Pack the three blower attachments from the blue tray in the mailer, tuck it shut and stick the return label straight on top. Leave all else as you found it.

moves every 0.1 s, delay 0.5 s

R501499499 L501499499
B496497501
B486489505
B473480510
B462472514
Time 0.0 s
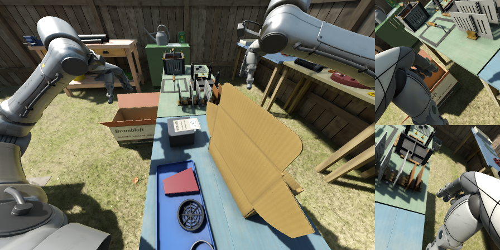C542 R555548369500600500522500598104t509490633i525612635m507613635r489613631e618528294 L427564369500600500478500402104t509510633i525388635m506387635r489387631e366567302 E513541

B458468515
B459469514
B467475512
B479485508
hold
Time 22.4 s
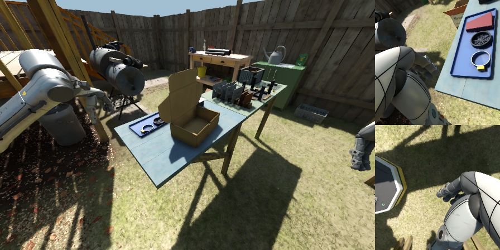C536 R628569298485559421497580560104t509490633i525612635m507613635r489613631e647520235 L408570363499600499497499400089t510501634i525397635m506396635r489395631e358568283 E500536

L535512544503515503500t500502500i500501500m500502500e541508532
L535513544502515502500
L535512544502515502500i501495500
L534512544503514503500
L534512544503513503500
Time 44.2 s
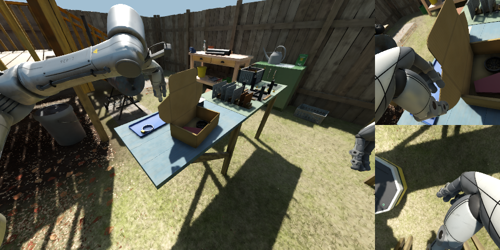C536 R628569298485559421497580560104t509490633i525612635m507613635r489613631e647520235 L470549366509600502499502400024t515470634i525429636m506429636r489428631e386531311 E500536

L471532536501507502500
L475538531501506502500
L485546518501505502500
L494552507501504501500
L499550500
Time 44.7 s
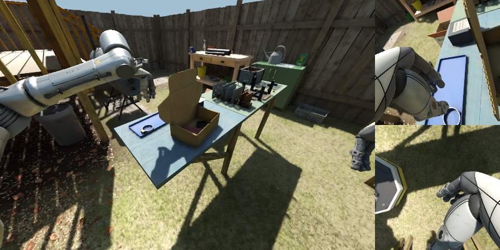C536 R628569297485559421497580560104t509490633i525612635m507613635r489613631e647520235 L452561387503600500482500402024t515469634i525429636m506429636r489428631e380540309 E500536

L500540498
L501523498
hold
L500500499
hold
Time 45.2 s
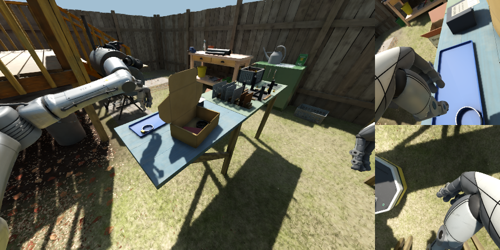C536 R628569297485559421497580560104t509490633i525612635m507613635r489613631e647520234 L442582400500600500472500404024t515469634i525429636m506429636r489428631e379551309 E500536

L499501499
L499511499
L499523499
L499531500
L498532500t500498500i500503500m500502500r500502500
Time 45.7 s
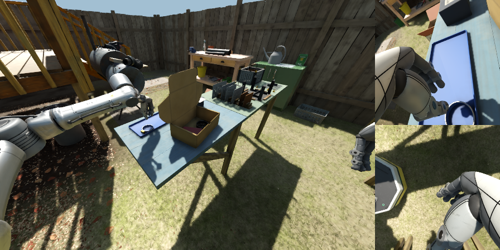C536 R628569297485559421497580560104t509490633i525612635m507613635r489613631e647520235 L443593400500600500471500404024t515469634i525429636m506429636r489428631e378558308 E500536

L499523499t501495500i500506500m500506500r500505500
L499513498t501495500i500507500r500505500
L500506498t501495500i500507500m500506500r500505500
Lt501495500i500507500m500506500r500505500
L499500500t501495500i500507500m500506500r500505500
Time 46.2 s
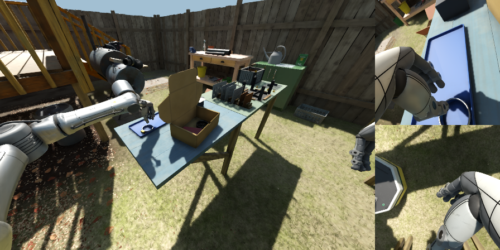C536 R628569297485559421497580560104t509490633i525612635m507613635r489613631e647520235 L442602401500600500471500404024t515469634i525429636m506429636r489428631e378562308 E500536

L499500500t501495500i500507499m500506499r500505500
L499501499t501495500m500506499r500505500
Lt501495500r500505500
Lt500497498i499503499m500500499r500507500
Lt501492496i499505498m500501498r500507500
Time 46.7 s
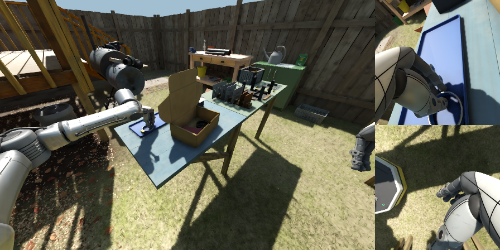C536 R628569297485559421497580560104t509490633i525612635m507613635r489613631e647520235 L442609400500600500471500404009t516463634i525439636m506437636r489435631e378567307 E500536

Lt501488495i498508497m500503498
Lt501488496
L500497499t501489497i498506498
L500487499t501490497
L500474497t500491497e500483503
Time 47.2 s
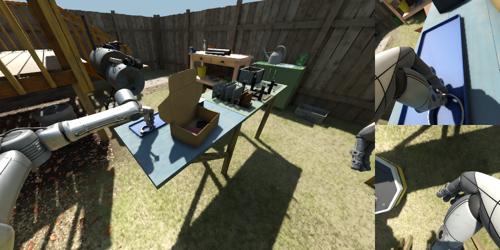C536 R628569297485559421497580560104t509490633i525612635m507613635r489613631e647520235 L442609401500600500471500404000t517458635i525444636m506443636r489444632e378567307 E500536

L503463486t500491497
L506457474t500491497
L508457464t500491497m500502499
L509459460t500491497
L510462457t500491497
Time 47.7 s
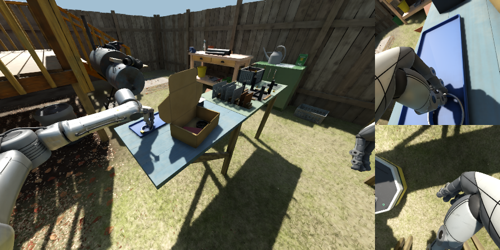C536 R628569297485559421497580560104t509490633i525612635m507613635r489613631e647520235 L442608400500600500471500404000t517458634i524445636m506443635r489449632e379566307 E500536

L511462457t500491497
L511462457t500491497
L511462457499501500500t500491497i499506498
L514462458t500491497e498474495
L517461460498501500500t500492497
